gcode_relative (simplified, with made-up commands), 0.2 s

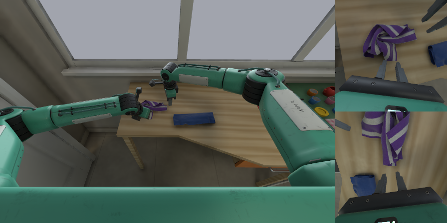R 667 -12 799, 0 0 -100, 98 20 0, 27. L 570 124 792, 38 -17 -91, -37 -93 2, 26. Base. Head 0 52. Camera 131 1 1394, 61 0 -79, 0 -100 0

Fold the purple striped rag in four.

T1 G91 G1 X8.1 Y6.6 Z-8.6 A0.0 B-0.1 C0.9 S23.7
T2 G91 G1 X7.2 Y-4.4 Z-6.7 A-0.2 B-1.5 C3.7 S26.4
